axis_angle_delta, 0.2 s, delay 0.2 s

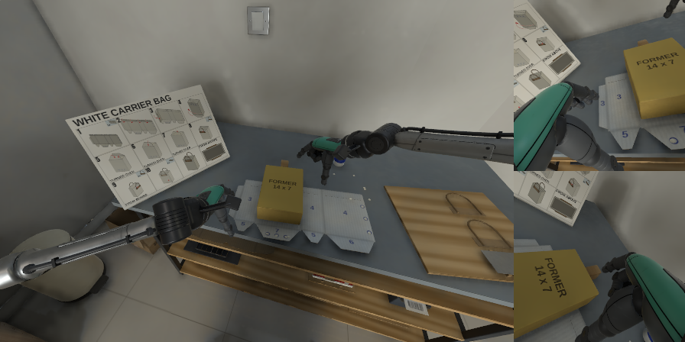R 604 -169 125, 9 19 -98, 84 51 18, 72, tips 15 -12 123, 16 105 124, 6 43 74, -10 40 67, -22 39 60. L 472 72 78, 14 -34 -93, -99 -9 -12, 96, tips 15 12 123, 21 -106 124, 4 -107 125, -12 -106 122, -28 -104 102. Base. Head 0 34. Camera 155 0 526, 73 0 -68, 0 -100 0

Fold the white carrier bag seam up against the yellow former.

right position: -3.4 -0.5 -3.5; rotation: 0.43 0.33 -0.84 24.4; gripper: 7.2; thumb: 0.0 0.0 0.0; index: 0.0 0.0 0.0; middle: 0.0 0.0 0.0; ring: 0.0 0.0 0.0; little: 0.0 0.0 0.0
left position: 6.0 3.0 -1.1; rotation: -0.78 -0.12 0.61 9.5; thumb: 0.0 0.0 0.0; index: 0.0 0.0 0.0; middle: 0.0 0.0 0.0; ring: 0.0 -0.1 0.0; little: 0.0 0.0 0.0
base: 0.0 0.0 0.0
